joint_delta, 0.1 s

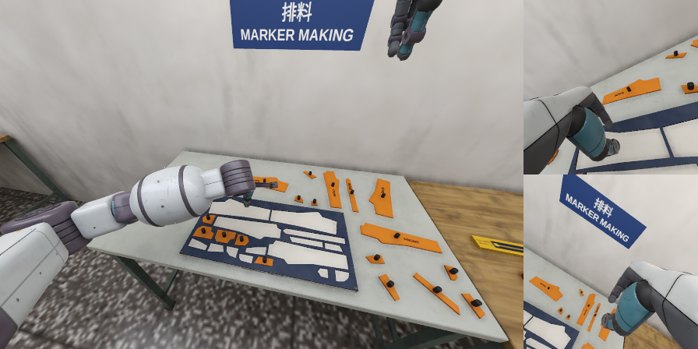R joints 123 38 -48 106 70 -115 54, 679 -158 579, 0 0 -100, 100 0 0, 13, tips 21 34 153, 23 82 155, 8 54 93. L joints 79 47 -64 122 26 -96 81, 687 174 85, 6 3 -100, -94 -33 -6, 14, tips 21 -34 153, 23 -82 155, 9 -55 92. Torso joints 438. Base. Camera 220 17 604, 76 15 -63, 20 -98 0

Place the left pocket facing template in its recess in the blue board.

R501500501499500500500499t500500500i500499499m500501501 L521450487461497527463499t500500500i500500500 T499 B500500500
